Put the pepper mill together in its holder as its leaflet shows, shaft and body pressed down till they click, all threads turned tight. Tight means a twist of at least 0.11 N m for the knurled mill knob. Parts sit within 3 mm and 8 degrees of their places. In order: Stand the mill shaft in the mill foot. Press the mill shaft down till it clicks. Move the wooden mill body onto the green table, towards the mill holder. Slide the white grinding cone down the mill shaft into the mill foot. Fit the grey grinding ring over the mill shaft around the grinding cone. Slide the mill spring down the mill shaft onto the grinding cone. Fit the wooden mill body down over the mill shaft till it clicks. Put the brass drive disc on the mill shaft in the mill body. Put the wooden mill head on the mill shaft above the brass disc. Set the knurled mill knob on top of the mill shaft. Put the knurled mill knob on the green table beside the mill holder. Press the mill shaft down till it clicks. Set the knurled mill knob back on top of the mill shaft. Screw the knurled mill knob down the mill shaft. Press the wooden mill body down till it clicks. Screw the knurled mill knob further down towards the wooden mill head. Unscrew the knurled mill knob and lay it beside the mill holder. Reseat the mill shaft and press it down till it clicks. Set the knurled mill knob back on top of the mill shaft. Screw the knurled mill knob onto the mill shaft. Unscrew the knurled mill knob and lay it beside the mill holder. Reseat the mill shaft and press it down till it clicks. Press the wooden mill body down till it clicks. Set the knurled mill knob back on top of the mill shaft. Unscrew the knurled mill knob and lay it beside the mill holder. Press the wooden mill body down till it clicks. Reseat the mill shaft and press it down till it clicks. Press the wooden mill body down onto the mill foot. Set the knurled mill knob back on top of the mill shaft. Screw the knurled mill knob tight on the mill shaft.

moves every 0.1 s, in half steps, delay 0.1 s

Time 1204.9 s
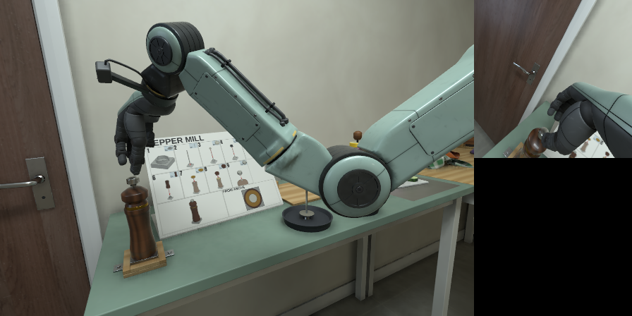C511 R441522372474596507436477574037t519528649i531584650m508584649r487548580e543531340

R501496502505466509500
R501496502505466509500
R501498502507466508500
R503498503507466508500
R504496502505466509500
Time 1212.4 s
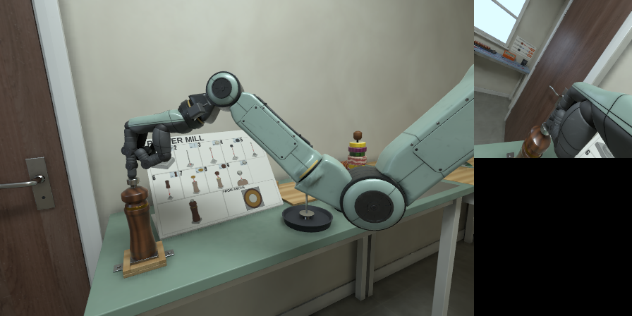C511 R442528373457590496411459519000t527553596i524557649m508552590r487548580e557542351

R498510501
R500506500i500496499
R500502500
R500498500i500498499
R500496500i500499499
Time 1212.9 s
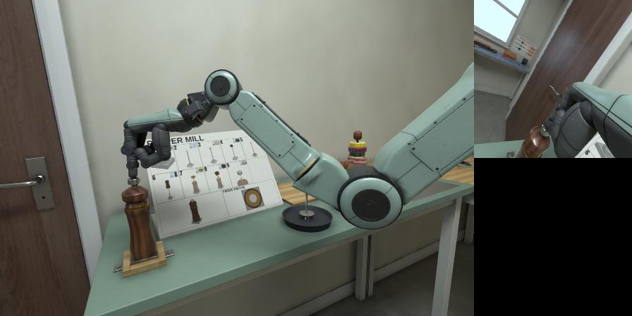C511 R441527373459591496410460519000t527552597i524555648m508552590r487548580e556542352

R500492500
R502488499i499500500
R502488499i500501501
R500492497i500502501
R500494497i500502501
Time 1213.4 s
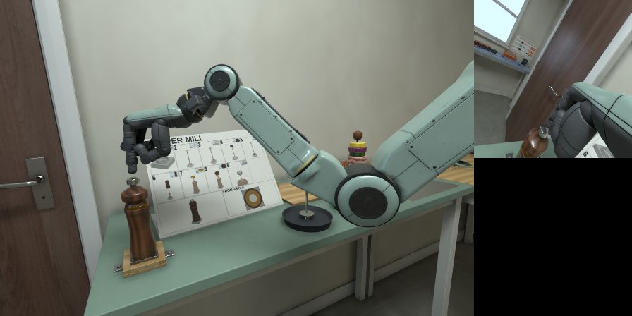C511 R442525373459591496410460519000t527552597i524555648m508552590r487548580e556541352

R500496500
hold
hold
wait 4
R500492500
R500484500
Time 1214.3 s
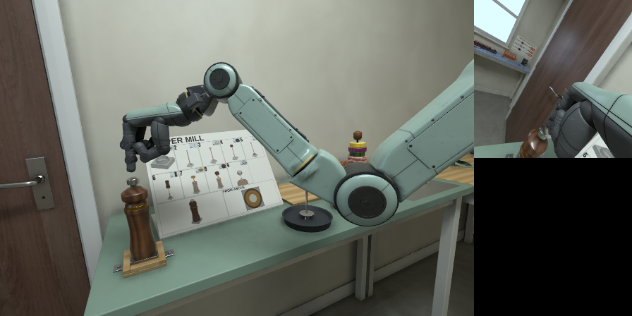C511 R442524373459591496410460519000t527553596i524557649m508552590r487548580e555540352

R500482500
R500486500
hold
hold
hold
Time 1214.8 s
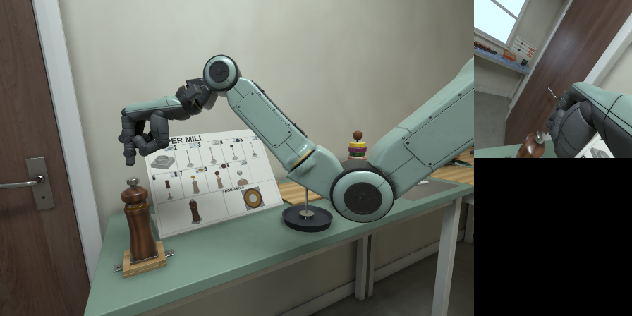C511 R442521373459591496410460519000t527553597i524557649m508552590r487548580e554539352

Rt500501502i499504501
Rt499499518i499521505m500501513
Rt496480544i501544505m499512537
Rt493447549i503552502m499546555
Rt494440532i506542497m501569544
Rt497455510i506525497m502551523
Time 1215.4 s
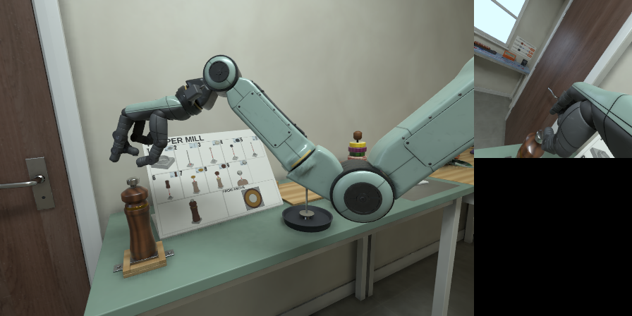C511 R442521373459591496410460519072t520509649i526608653m507592646r487548580e554539352

Rt499479499i505518496m501529503
Rt500492498m500513500
Rm500509499
Rt500501500i500499500m500499500
R500500500502496499500t500505501i500494501m500492500
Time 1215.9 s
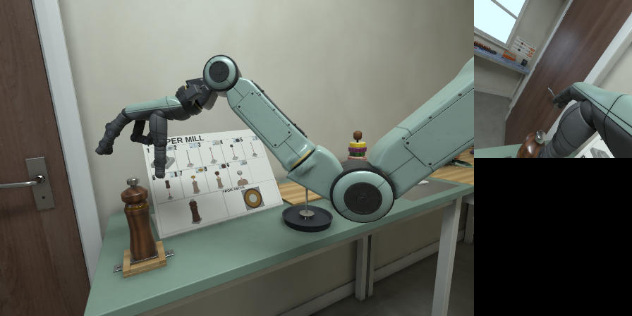C511 R442521373459591496410460519115t520488648i531625649m508624650r487548580e554539352

R500500500503488497500t500508501i500491501m500489500
R500500500505482493500t500510501i500490500m500489500
R498502501506476492500t500511500i500490500m500489500
R497500500506472492500t500511500i500490500m500489500
R497502500507470489500t500510500i500490500m500489500
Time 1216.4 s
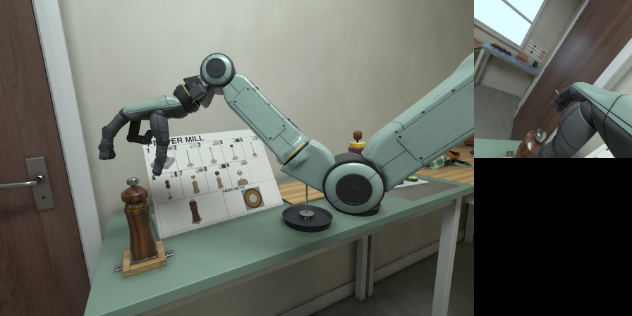C511 R441521372465593494406465500086t520503649i530609650m508607650r487548580e551534357

R497502500507468489500t500510500i500489500m500489500
R497502500507468489500t500511500i500490500m500489500
R497500500507468489500t500510500i500490500m500489500
R497500500508468491500t500510500i500490500m500489500
R497500500508470491500t500509500i500489500m500495500
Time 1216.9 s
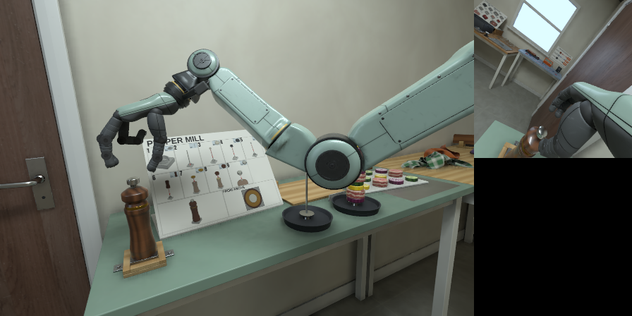C511 R441522372477597492408476468054t520518649i530593650m508589650r487548580e544524363

R496500498507470489500t500509500i500494500m500495500
R496502498507468489500t500503500i500495500m500497500
R497502500507468489500t500503500
R497502500508470491500
R496500498508470491500t500507499i500496499m500497499r500500498
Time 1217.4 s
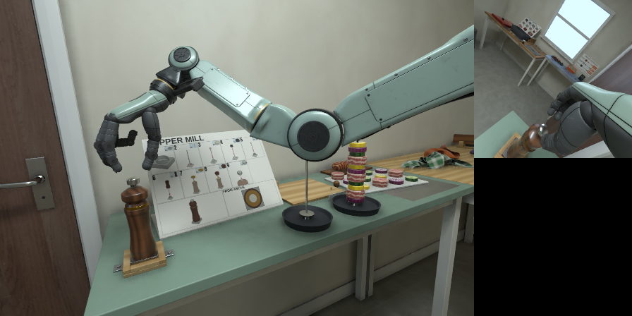C511 R441523372488599494419487443040t520525649i530584650m508584650r487548580e538513366

R497500497508472491500t500502500i500499500m501500500r500500501
R499500496508474491500t500501500r500500501
R499502498506478492500m500501500r500500501
R497500500503482495500
R500500500502486496500
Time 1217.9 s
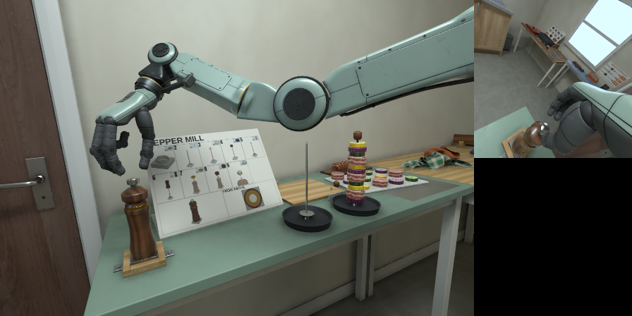C511 R441524372498600499435498424036t520528649i530583650m508584650r487548580e532498367

R500500500503492497500
R500500500502496499500
hold
hold
hold
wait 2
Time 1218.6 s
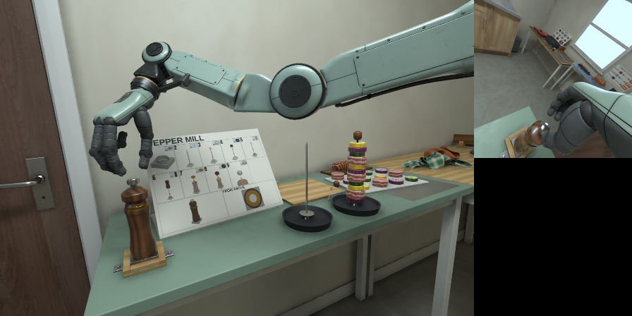C511 R441524371500600499440499420036t520528649i530583650m508584650r487548580e530492367

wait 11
R500506500
R500516500
R500522500
R500524500
R500524500
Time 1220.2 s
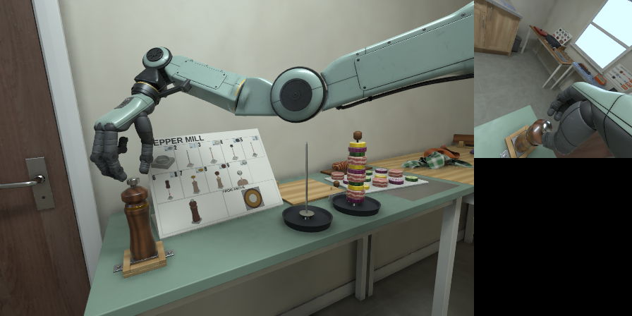C511 R440527372500600500440499420036t520528649i530583650m508584650r487548580e531494367

R500520500
R500514500
R500508500
R500504500
hold
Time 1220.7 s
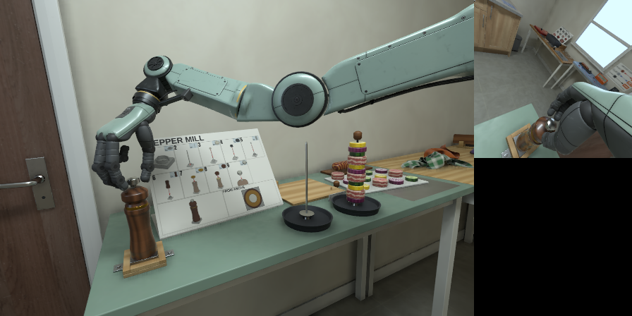C511 R440531372500600499440500420036t520528649i530583650m508584650r487548580e531496367

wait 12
Rt500504500i500495500m500497500
Rt500506500i500494500m500496500
Ri500494500m500496500
Rt500505500i500494500m500496500
Rt500504500i500494500m500496500
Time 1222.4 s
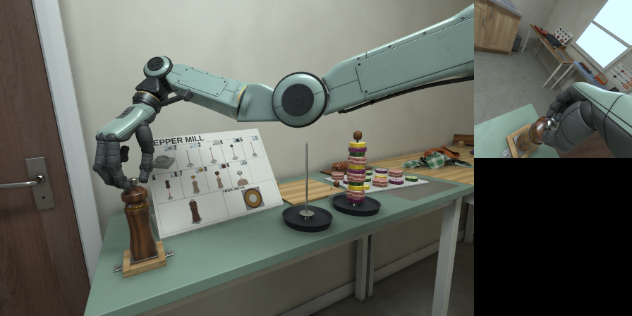C511 R440531372500600499440500420027t520533649i530578650m508580650r487548580e531496367

Rt500504500i500494500m500496501
Rt500500499i500498499m500496500
Rt500499500i500499499m500495500
Rm500494500
Rm500495500
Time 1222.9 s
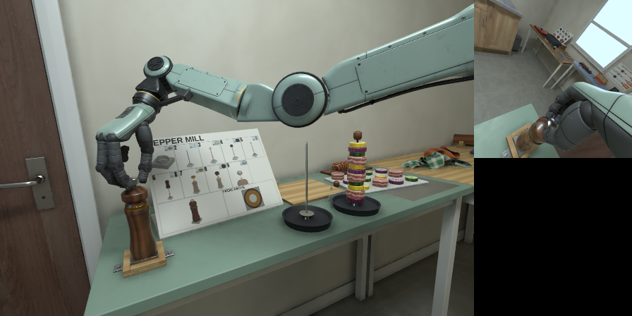C511 R440531372500600499440500420020t520535649i531573650m508574650r487548580e531496367

Rt500503500m500500499
Rt500503499m500501499r500500499
Rr500500498
hold
hold
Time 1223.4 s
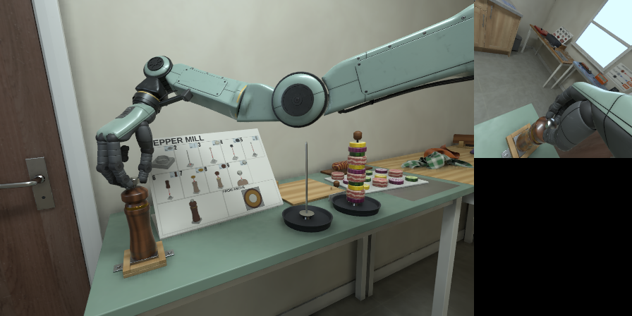C511 R440531372500600499440499420019t520535649i531573650m508573650r487548578e531496367

Rt500503500i500498500
Rt500504499m500498499r500501498
R500498500t500505499r500500497
Rt500505499i499497499m500497499r500500496
R500496500r500500497
Rr500501497
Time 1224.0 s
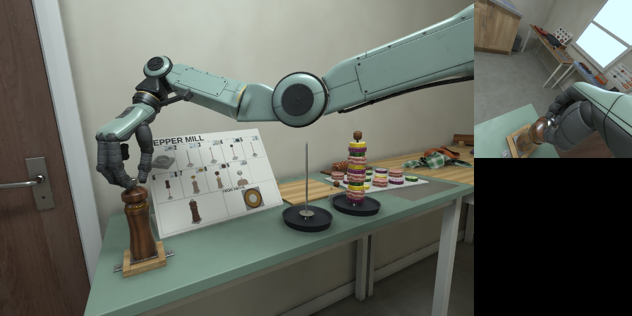C511 R440531372500600499440499420018t520536649i531572650m508573650r487549575e531496367

hold
hold
R500496500
R500494500
R500492500
R502494499
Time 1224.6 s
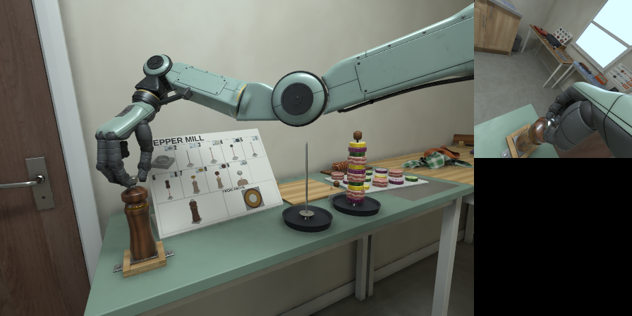C511 R440530372500600499440499420018t519536649i530572650m508572650r487550572e531495367

R502496499
R500498500t500506499
Rr500500499
Rt501507498i500497499m500497499
R500502500r500501498
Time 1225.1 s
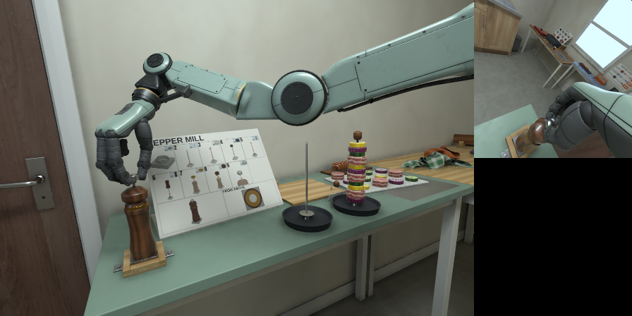C511 R440530371500600499440499420017t519536649i530572650m508572650r487550572e531495367

R500504500
R500506500r500501498
R500504500
R502502499
R502502499
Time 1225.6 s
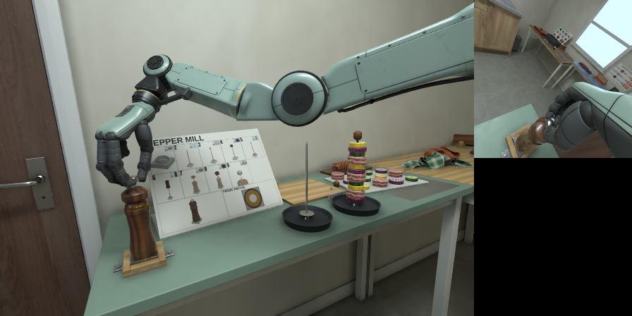C511 R440531371500600499440499420017t520536648i531572650m508572650r487551569e531496367

hold
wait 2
Rt501505499m500498499
Rt501504499i499498499r500499501
Rt500503500r500499503
Ri500498500m500499500r500499504
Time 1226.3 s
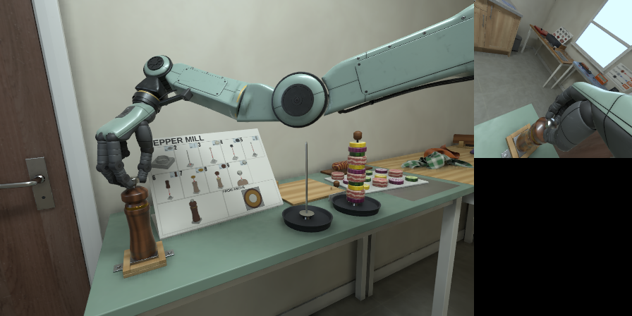C511 R440531371500600499440499420017t520536648i531572650m508572650r487550570e531496367

Rt500503500r500499504
Ri500499500
Rt501502499r500500502
Rr500500501
Rt500501500i500499500m500499500r500500499
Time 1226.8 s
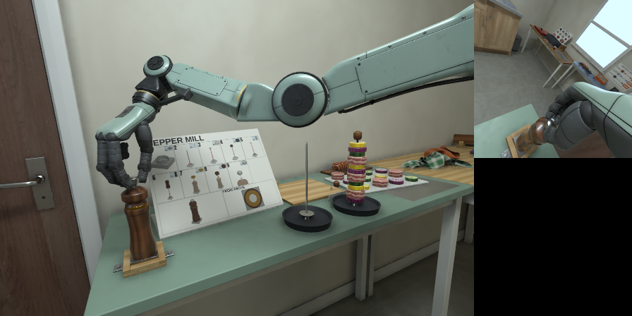C511 R440531371500600499440499420018t520536649i531573650m508573650r487549574e531496367

Rt499500500i501500500m500501500r500500499
Rt500499500i500501500
Rt500499500m500502500
Rt500499500i500502500m500502500
Rt500497500i500503500m500504500
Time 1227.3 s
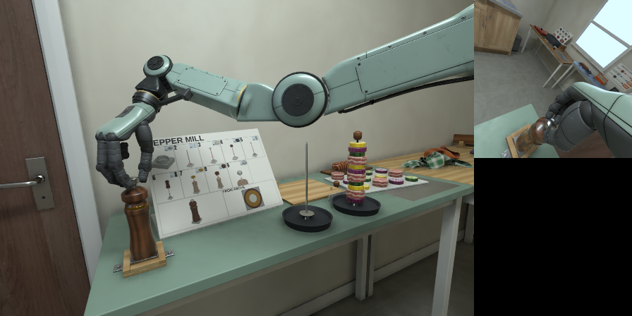C511 R440531371500600499440499420021t519534649i531573650m508574650r487549574e531496367

Rt500494500i500508500m500507500r500500502
Rt500493500i500510500m500509500r500499504
Rt500496500r500499504
Rt500499500r500499503
Ri500501500r500500502
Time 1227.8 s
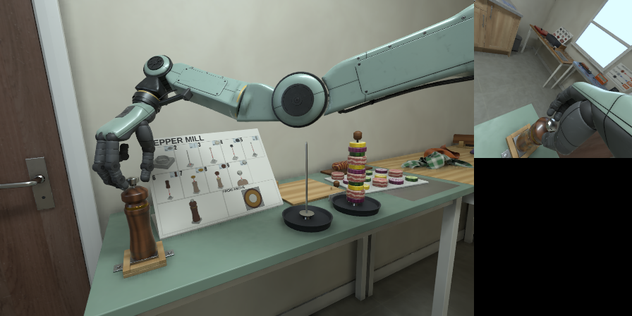C511 R440531371500600499440500420038t519527649i531584650m508584650r487548578e531496367

hold
hold
Rt500505500i500496500m500496500r500500501
Rt500506500i500494500m500494500
Rt500506500i500494500m500494500
Rt500505500i500494500m500494500
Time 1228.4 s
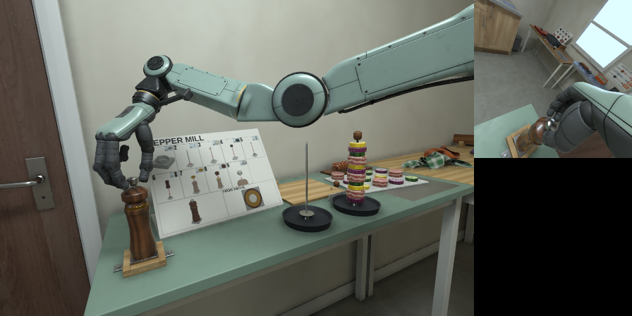C511 R440531371500600499440500420027t519533649i531579650m508579650r487548580e531496367

Rt500505500i500494500m500494500
Rt500505500i500494500m500494500
Rt500500499i499494500m500494500
Ri499494499m500499499
Rt500503499i499499499m500498499r500500499
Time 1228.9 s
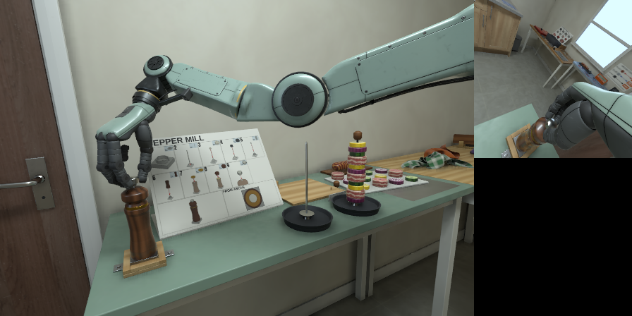C511 R440531371500600499440499420019t519534649i531571650m508572651r487548580e531496367

hold
Rr500500498
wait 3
R499500498
hold
hold
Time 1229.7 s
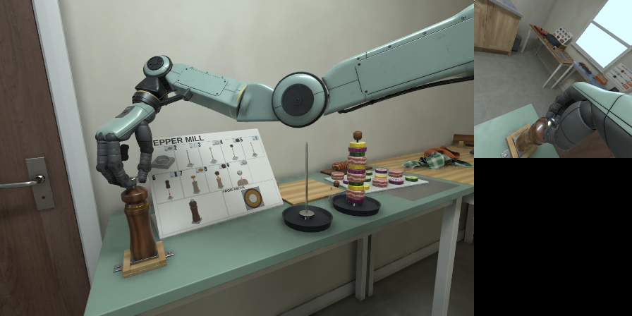C511 R440531371500600499440499420018t519536649i530573650m509573650r487548578e531496367

hold
Rt500502500m500499500
Rt500501500i500499500m500499500
Rt500499500i500501500m500501500
hold
Rt500499500i500502500m500502500
